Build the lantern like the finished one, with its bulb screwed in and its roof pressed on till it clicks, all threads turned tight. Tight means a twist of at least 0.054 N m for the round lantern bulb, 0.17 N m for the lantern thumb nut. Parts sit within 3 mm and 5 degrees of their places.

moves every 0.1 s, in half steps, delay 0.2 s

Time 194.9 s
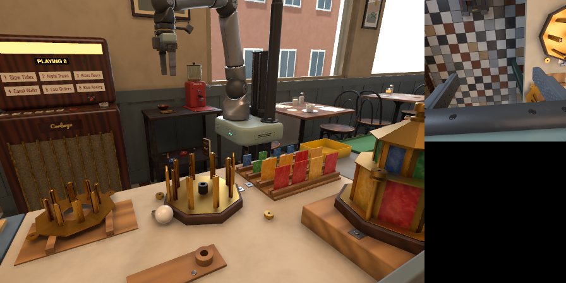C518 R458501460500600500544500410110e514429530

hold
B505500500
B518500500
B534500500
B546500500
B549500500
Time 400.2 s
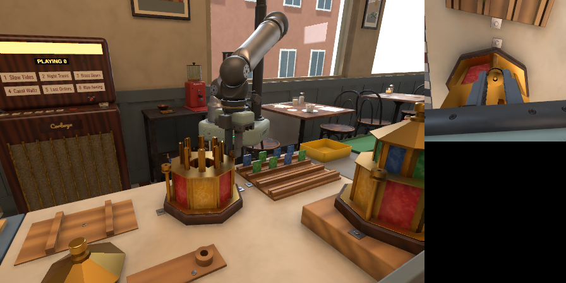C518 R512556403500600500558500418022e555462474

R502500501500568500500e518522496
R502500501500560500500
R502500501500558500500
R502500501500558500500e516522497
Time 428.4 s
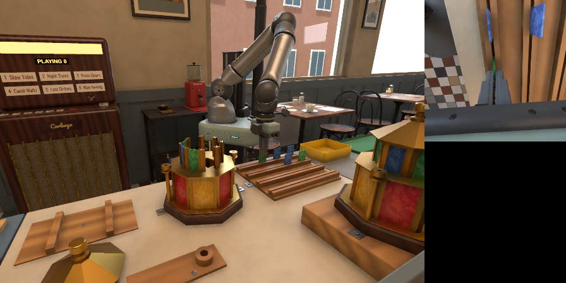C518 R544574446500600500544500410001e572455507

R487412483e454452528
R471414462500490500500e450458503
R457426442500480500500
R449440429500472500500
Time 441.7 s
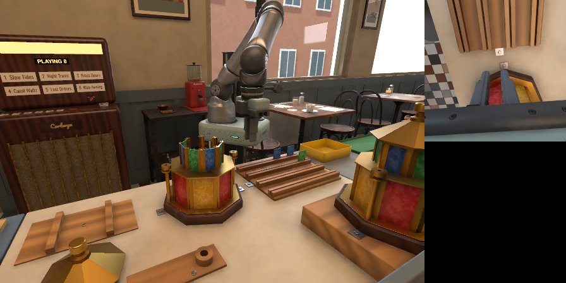C518 R528550418500600500544500410015e555448493

R568536577e521490554
R568536577e519494554
R567536575e518498551
R565534572
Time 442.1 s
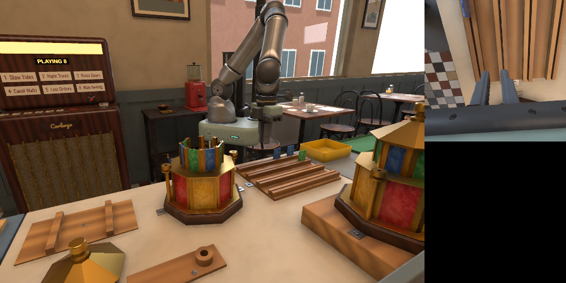C518 R543558435500600500544500410015e560445505

R554534562e501494528
R536534543e495496507
R518534521
R508538507
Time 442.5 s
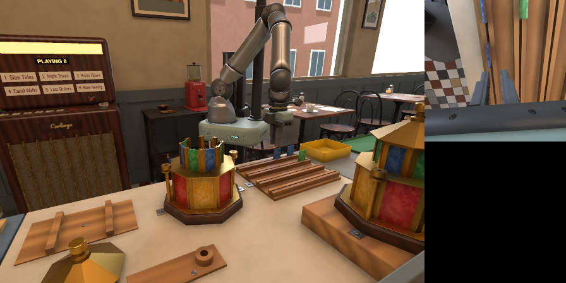C518 R557566451500600500544500410015e562444515

R502532501
hold
hold
hold
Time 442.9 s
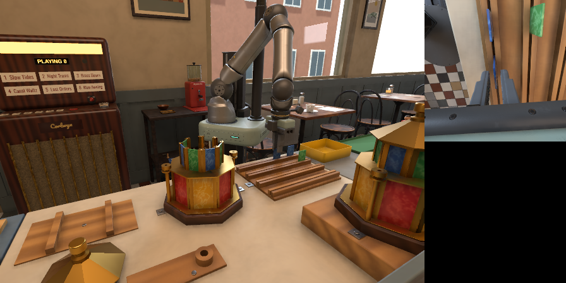C518 R559574454500600500544500410015e564446512

hold
R500500500500500500484
hold
hold
hold
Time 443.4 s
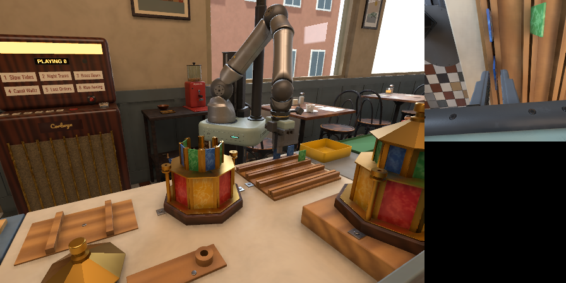C518 R559574454500600500544500410007e564446512

Re494496494
Re478488486
Re467484480
Re465484479
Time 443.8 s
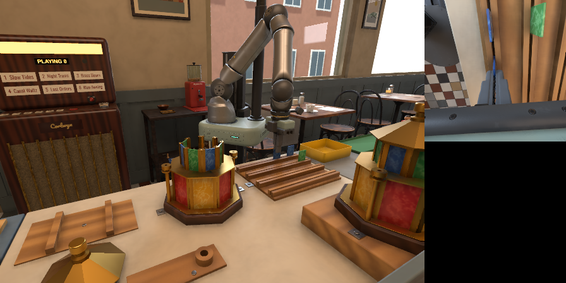C518 R559574454500600500544500410001e564446512

R500494500e466482483
R500476500e464478500
R496452499e463474521
R484426490e456468535
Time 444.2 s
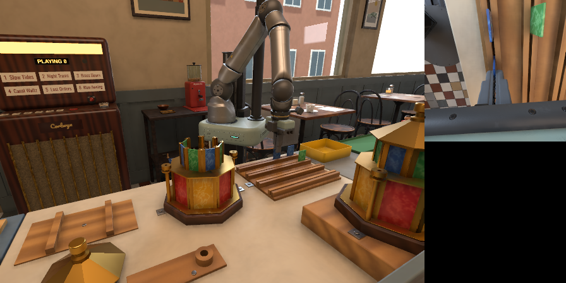C518 R559573454500600500544500410001e556442508

R468416478e449466530
R441428462e450474510
R423446449e458486491
R416454444e466492481
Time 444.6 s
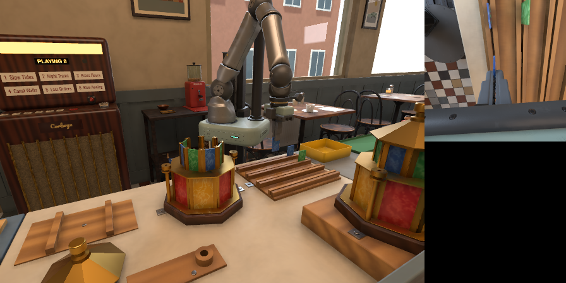C518 R556559451500600500544500410001e546435514

R417456442e472496477
R415458442e478498473
R414460444e483502471
R414460444e484506467
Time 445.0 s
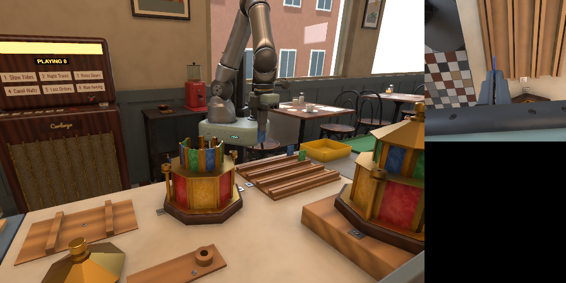C518 R538548439500600500544500410001e538433510

R414458444e485508465
R414458444e487510459
R417458442e487514455
R417460442e485516452
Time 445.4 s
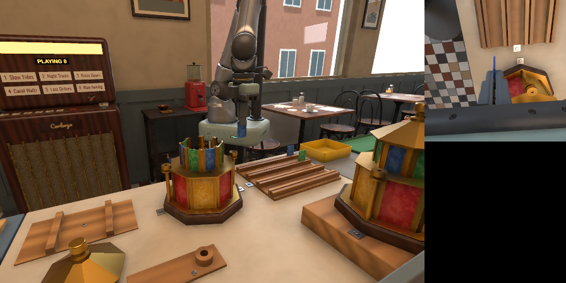C518 R519538427500600500544500410001e534434503

R416460444e483520447
R416458444e480522444
R420464446e477524445
R431480454e478524450
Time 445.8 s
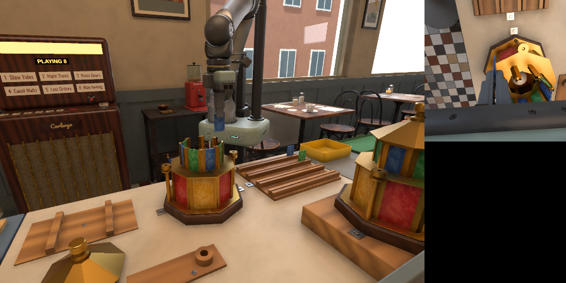C518 R500529414500600500544500410001e531437492

R450500467e483522458
R473520482
R490530492
R499520497
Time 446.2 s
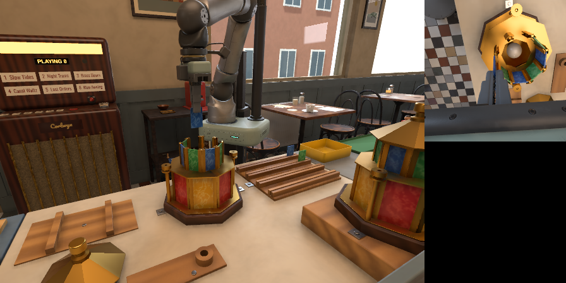C518 R485524404500600500544500410001e526443481

R500506500
hold
hold
R502508501
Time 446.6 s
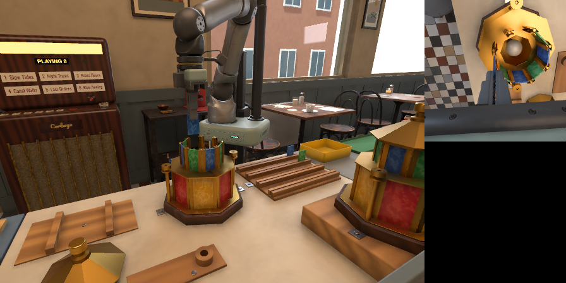C518 R484529403500600500544500410001e526444479

R501516503
R501518503
R500520500
R500532500
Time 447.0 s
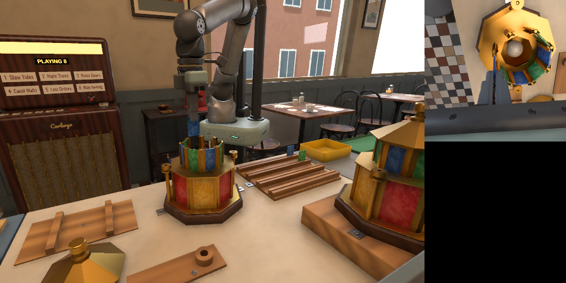C518 R484530403500600500544500410001e526444478

R500544500
R500550500
R500548500
R500536500
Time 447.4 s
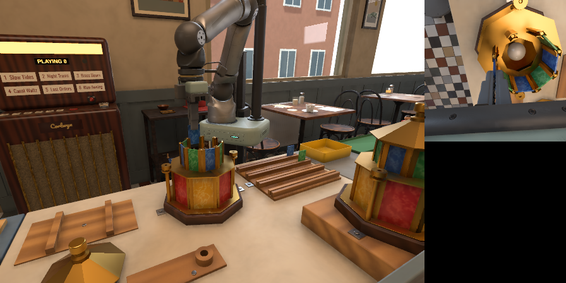C518 R484537403500600500544500410001e526446476

R500522500
R500512500
hold
hold
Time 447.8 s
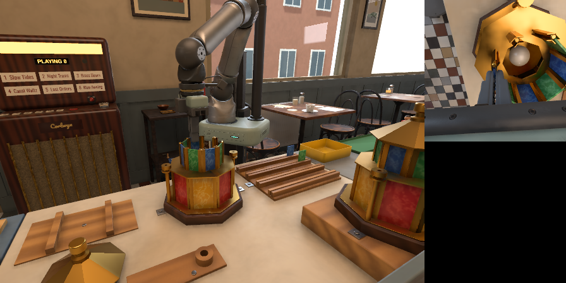C518 R484545403500600500544500410001e526448473

hold
R500502500500500500514
hold
hold
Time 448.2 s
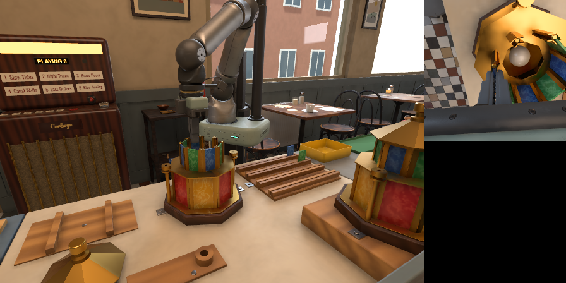C518 R484546403500600500544500410001e526449473

hold
hold
R500486500
R500468500
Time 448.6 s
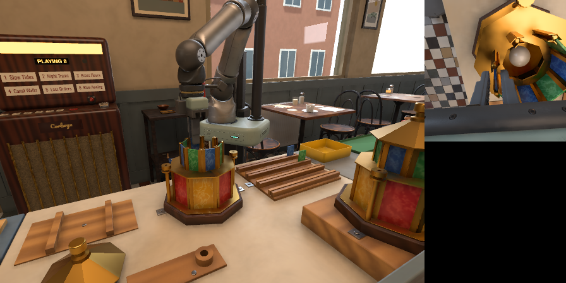C518 R484546403500600500544500410015e526449473

R511458506e508486520
R526458511e515482529
R549476522e521478537
R571502532e527478542
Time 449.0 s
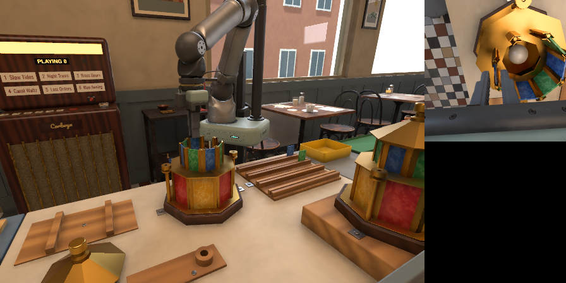C518 R485540404500600500543500410015e527447476

R586520539e533482544
R591524541e532484546
R593524542e531486543
R593526542e530488541
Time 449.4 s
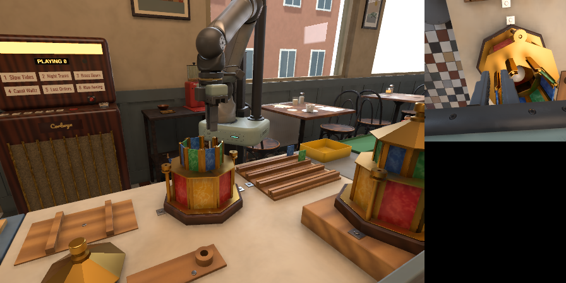C518 R499539410500600500544500410015e533442485

R593526542e527490537
R591526541501500498500e527494537
R593526542
R593524542
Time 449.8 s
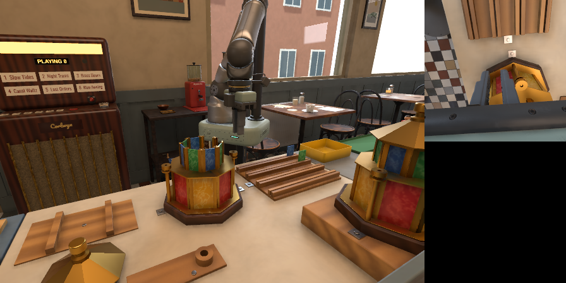C518 R520545420500600500544500410015e539439494

R591524541
R593526542
R593526542
R593526542
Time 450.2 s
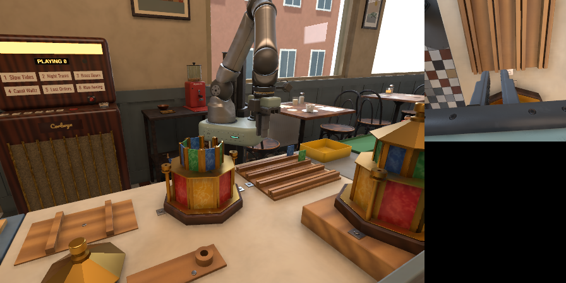C518 R540551429500600500544500410015e545439502

R591526541e541512528
R591526541
R591526541
R588528538
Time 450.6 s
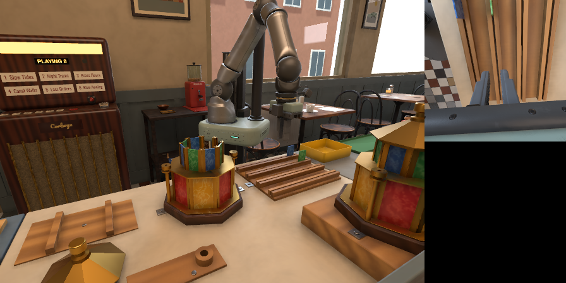C518 R561556438500600500544500410015e553441508

R568542531
R542560519
R519558507
R506546502
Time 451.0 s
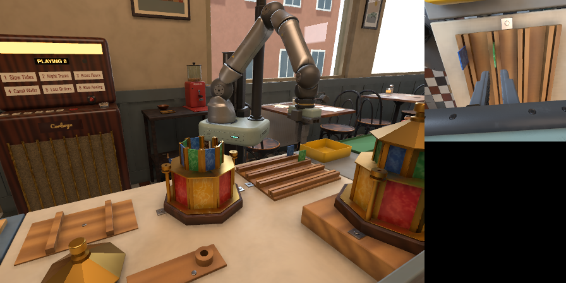C518 R579564447500600500544500410015e562445512

R499526502
R500510500
hold
hold
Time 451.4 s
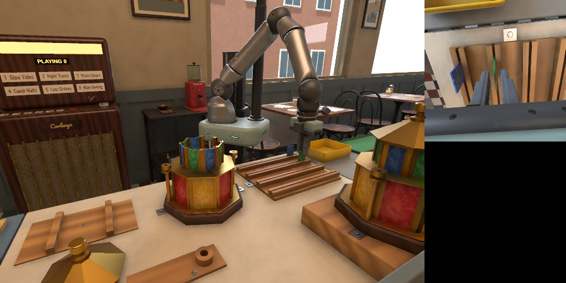C518 R582574448500600500544500410015e567450509

R500500500500500500484
hold
hold
hold
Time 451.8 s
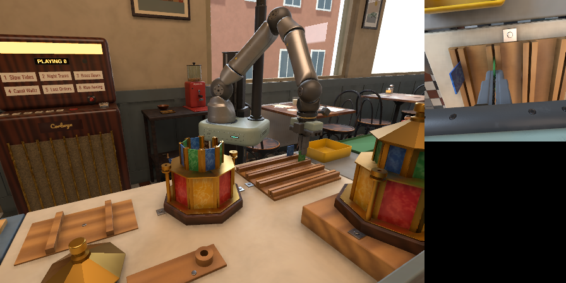C518 R582574448501600500544500410002e567450508

R500494500
R500476500
R496452499
R489426494e470468530
R479410488500502500500e459464530
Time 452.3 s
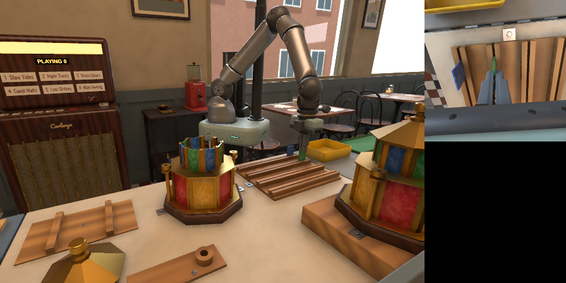C518 R582570448501600500544500410001e566449509

R457414478500508500500e453464519
R435428468500514500500
R421446461502518501500
R412460456501522503500
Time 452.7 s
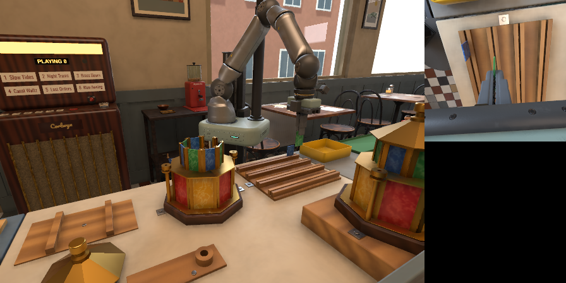C518 R575552444501600500540499408001e557441515

R409466452499524502500
R408468454500524500500
R406468454500526500500
R406468454499528502500e488502474
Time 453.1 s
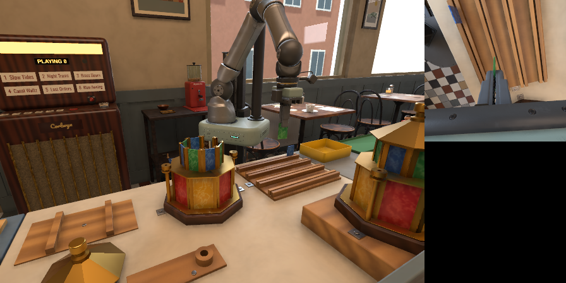C518 R555543434501600500524500403001e549437512

R408466454499528502500e491506471
R409468452500528500500e489506466
R407468452500528500500e487508459
R408468454500526500500e488510457
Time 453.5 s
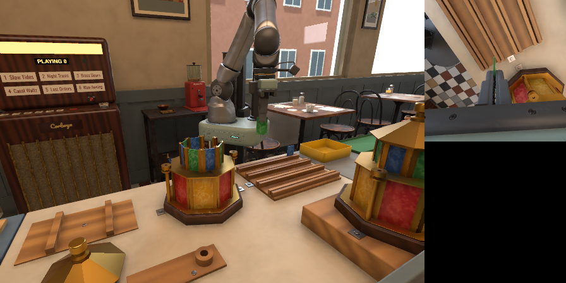C518 R535535424500600500503500400001e545437506

R410468455500526500500
R408468454499524502500
R408468454499522502500
R414472456500520500500
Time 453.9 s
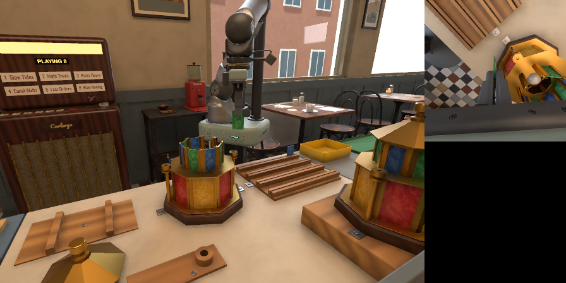C518 R514528414500600500482500402001e542439496

R428488464500516500500
R448508473500510500500
R471524485
R488530493
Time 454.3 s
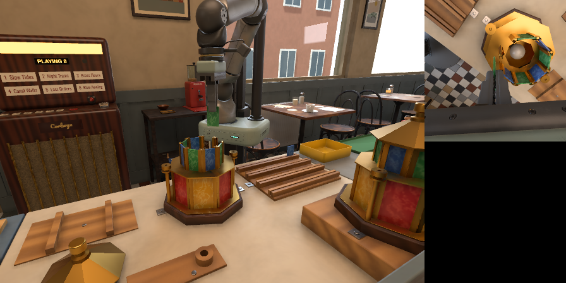C518 R496524405500600500469500405001e537444484

R498518499
hold
hold
hold
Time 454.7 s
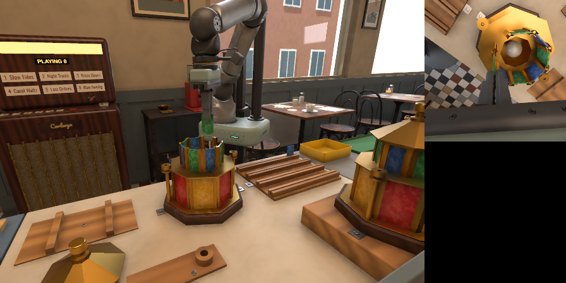C518 R494529404500600500468500405001e536446480

R502508501
R501516503
R499518502
R500520500
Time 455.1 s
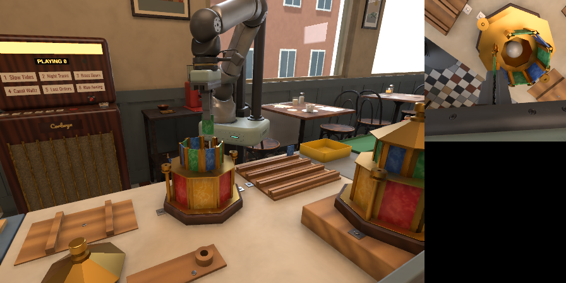C518 R494530404500600500468500405001e536446480

R500532500e510512489
R500544500
R500550500
R500548500
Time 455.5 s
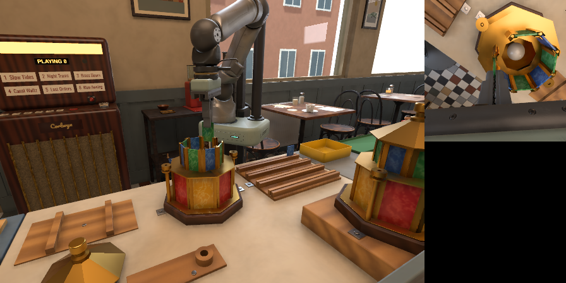C518 R494536404500600500468500405001e537448478

R500538500
R500524500
R500512500
R500504500
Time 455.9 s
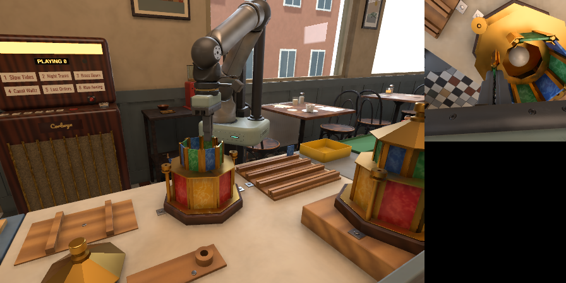C518 R494545404500600500468500405001e538451475

hold
hold
R500502500499502502514
hold
R500502500500500500500
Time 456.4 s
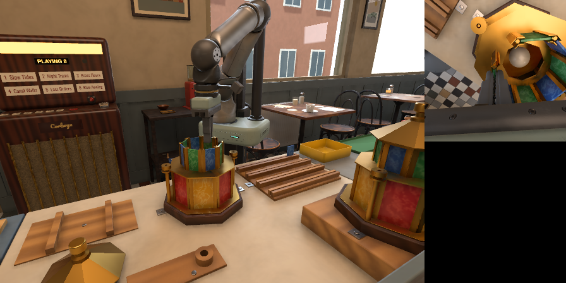C518 R494546404500600500468500405002e537451474

R500500500
hold
Re478486507
Re462478512
